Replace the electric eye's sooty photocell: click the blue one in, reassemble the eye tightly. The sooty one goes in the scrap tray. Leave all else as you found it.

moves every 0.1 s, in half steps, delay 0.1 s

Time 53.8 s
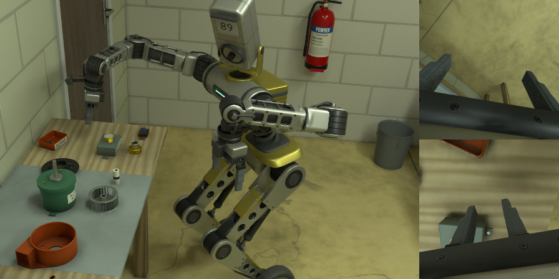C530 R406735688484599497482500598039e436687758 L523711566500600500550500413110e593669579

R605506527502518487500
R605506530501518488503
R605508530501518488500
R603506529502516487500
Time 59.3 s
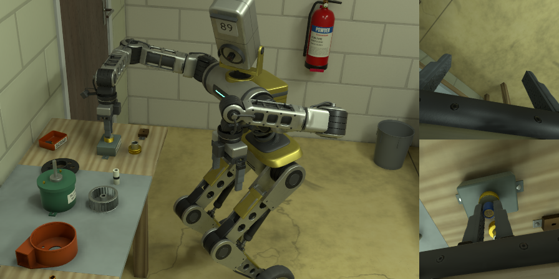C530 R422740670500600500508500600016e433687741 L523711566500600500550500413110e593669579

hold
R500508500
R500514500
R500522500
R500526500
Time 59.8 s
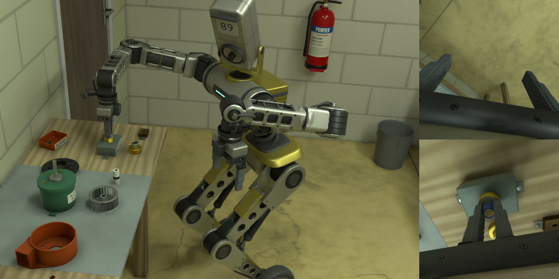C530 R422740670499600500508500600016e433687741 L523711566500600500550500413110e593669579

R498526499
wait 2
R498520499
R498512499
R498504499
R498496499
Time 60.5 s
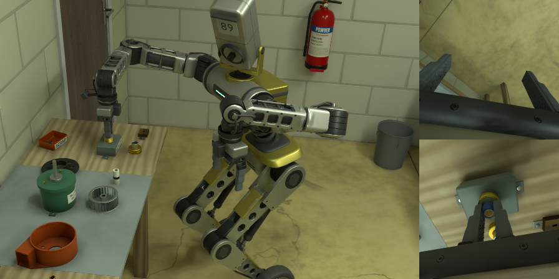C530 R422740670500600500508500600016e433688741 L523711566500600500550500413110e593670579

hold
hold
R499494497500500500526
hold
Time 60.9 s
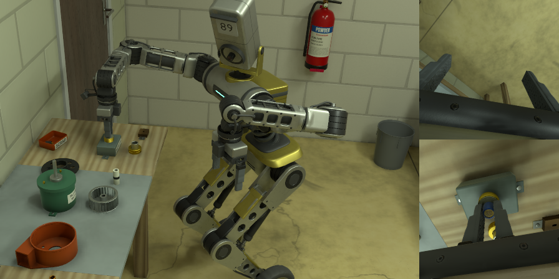C530 R421739670500600500508500600031e433688741 L523711566500600500550500413110e593669579

hold
hold
R499500502
R500488500e502490501
R502472501500498500500e503482502
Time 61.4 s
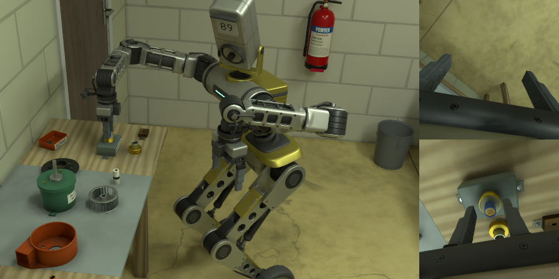C530 R421739670500600500508500600042e433687741 L523711566500600500550500413110e593669579

R506452499500492500500e506474499
R512444501500482500503
R526464498500460500500
R541494496500438500500
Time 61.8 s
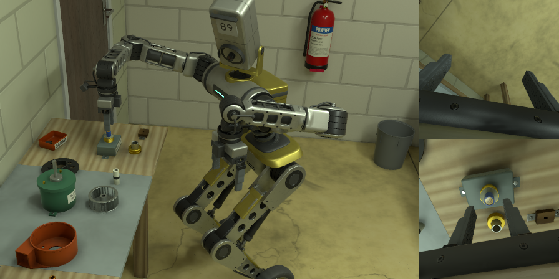C530 R423729670500600500497500600045e434682741 L523711566500600500550500413110e593669579

R548514497500428500500
R547518498500426500500
R547520498500426500500e498506499
R548520497501428498503
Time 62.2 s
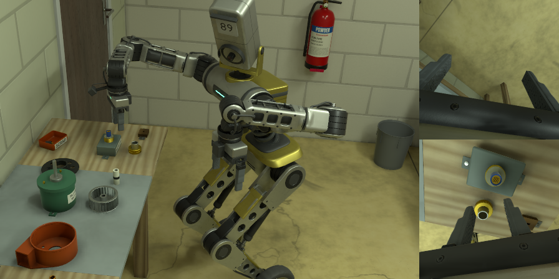C530 R433731669500600500446500584045e433684741 L523711566500600500550500413110e593669579

R546518497501432498500
R541516496500438500500
R530512499500452500500
R520508499498470499500
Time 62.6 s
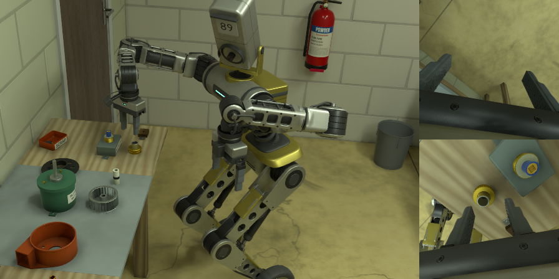C530 R443735669500600500413499549048e433687740 L523711566500600500550500413110e593669579

R510504500498486499500
hold
hold
R503516499
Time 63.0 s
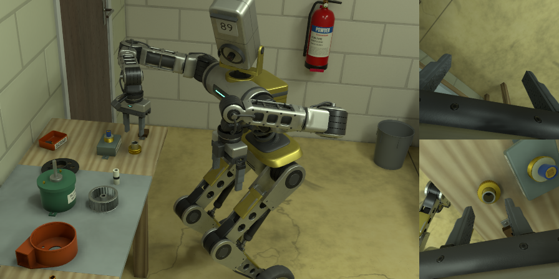C530 R445736669500600500409500541048e433687740 L523711566500600500550500413110e593669579

R503532499e499506497
R503546499
R500550500
R500548500
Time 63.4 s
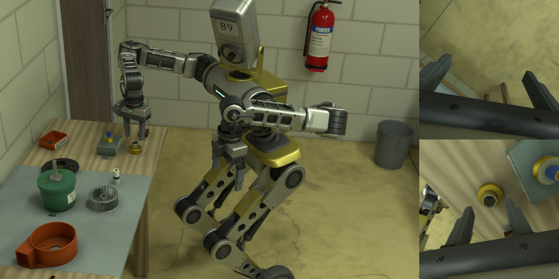C530 R445743668500600500409500541048e432690740 L523711566500600500550500413110e593669579

R500538500
R500522500
R500506500
hold
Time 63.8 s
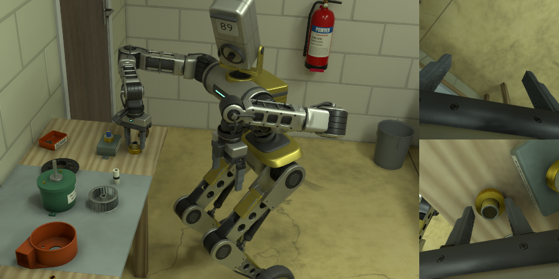C530 R445750668500600500409500541048e432693740 L523711566500600500550500413110e593669579

hold
R500500500500500500460
R500500500500500500460
R500500500500500500470
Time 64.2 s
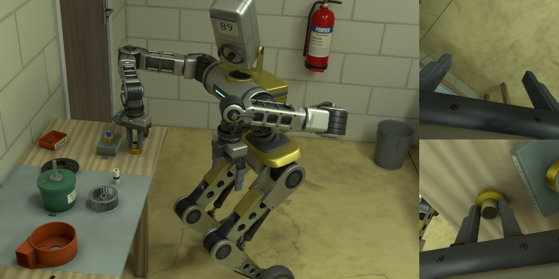C530 R445750669500600500409500541023e432693740 L523711566500600500550500413110e593669579

hold
R500492500
R500480500
R500462500
R500440500
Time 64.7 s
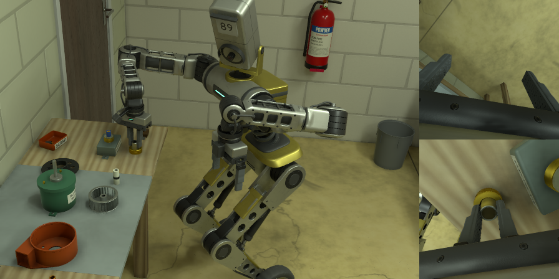C530 R445746669500600500409500541023e432691740 L523711566500600500550500413110e593669579

R493422500
R484412502e508456496
R464426502e507462500
R437450503
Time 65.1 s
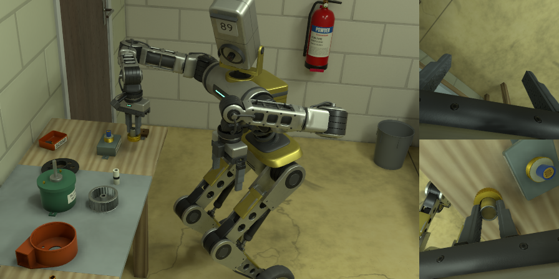C530 R441729669500600500409500541023e434684740 L523711566500600500550500413110e593669579

R421476507
R419494505
R432502504
R452504503
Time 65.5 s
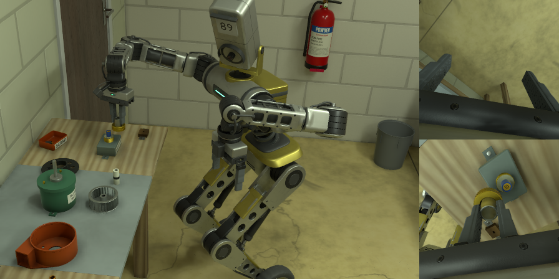C530 R425726670501600500409501541023e433684740 L523711566500600500550500413110e593669579

R472502503
hold
hold
hold
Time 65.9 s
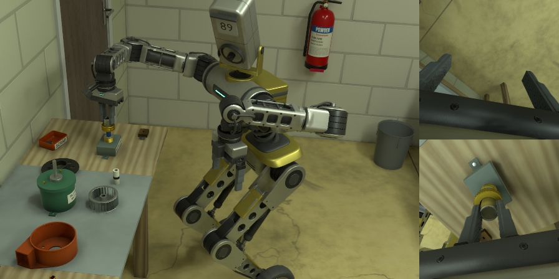C530 R421727670500600500409500541023e433685740 L523711566500600500550500413110e593669579

hold
R500508500
R502518501
R502522501
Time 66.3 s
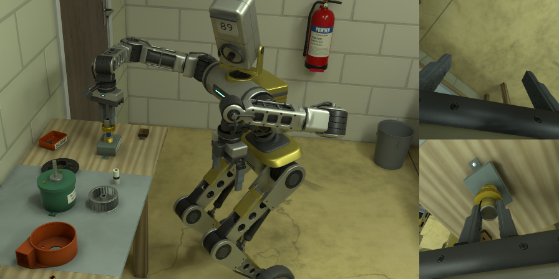C530 R422729670500600500409500541023e433686741 L523711566500600500550500413110e593669579

R500518500
R500518500
R500520500
R500522500e500500500
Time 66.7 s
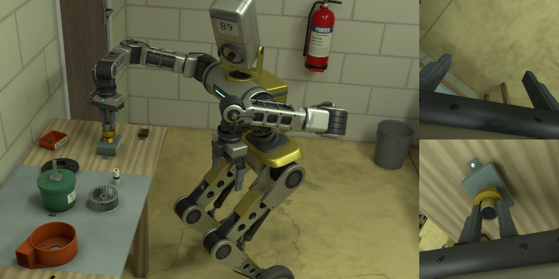C530 R422733670500600500409500541023e433688741 L523711566500600500550500413110e593669579

R500518500
R500508500
hold
hold
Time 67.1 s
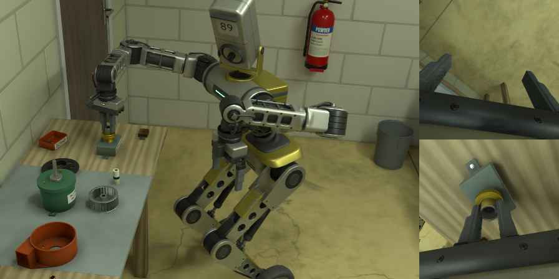C530 R421736670500600499409500541023e433688741 L523711566500600500550500413110e593669579

hold
R500504500502500501540
hold
hold
hold
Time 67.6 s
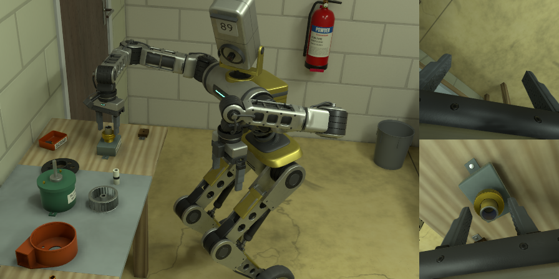C530 R421736670500600500409500541063e433688741 L523711566500600500550500413110e593669579

R500504500
R500512500
R500520500
R501520498
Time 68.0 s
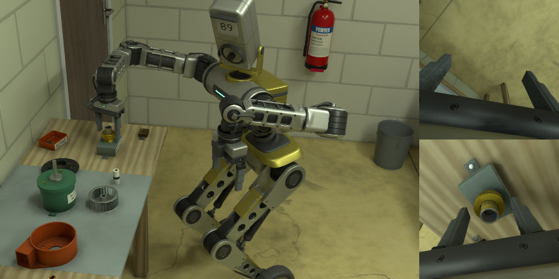C530 R421739670499600500409499541063e433689741 L523711566500600500550500413110e593669579

R501516498
R500510500
hold
hold
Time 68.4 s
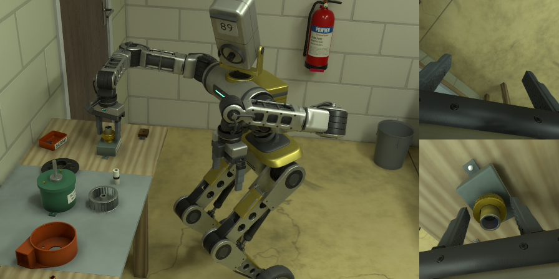C530 R422741670500600500409500541063e433690741 L523711566500600500550500413110e593669579

hold
R500500500500500500460
R500500500500500500460
R500500500500500500460
R501500498499498497490
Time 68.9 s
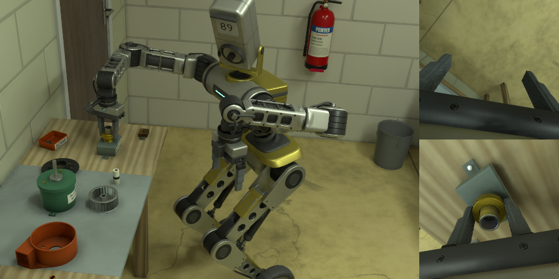C530 R421741670500600500409499541045e433690741 L523711566500600500550500413110e593669579

R501500498499514497490
R501500498500542500490
R501500498500572500500
R501500498500592500500e502492501
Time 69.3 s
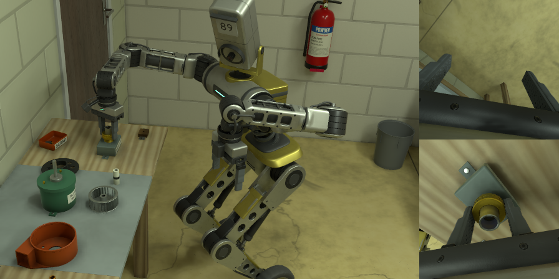C530 R421741670500600501424500565045e433690741 L523711566500600500550500413110e593669579

R501500498500604500500
R501500498500608500500
R500500500500608500500
R500500500500606500500e501494503
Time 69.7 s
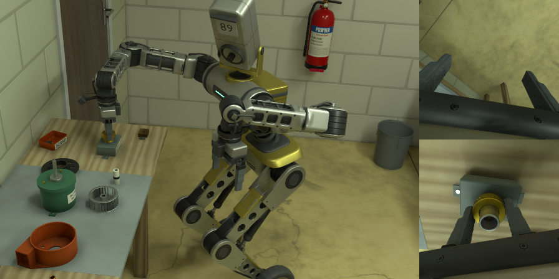C530 R421741670500600500493500600045e433690741 L523711566500600500550500413110e593670579

R500500500500606500500
R501500498500608500500
R501500498500608500500e502492501
R501500498500608500500
